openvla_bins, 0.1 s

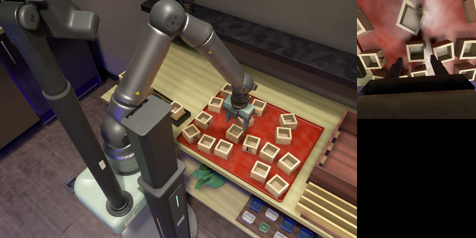R 238 17 1166, 7 64 77, 78 45 -44, 68. Base. Camera 1795, -7 -64 -76

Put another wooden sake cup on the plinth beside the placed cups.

129 133 133 127 128 128 157 128 128 128
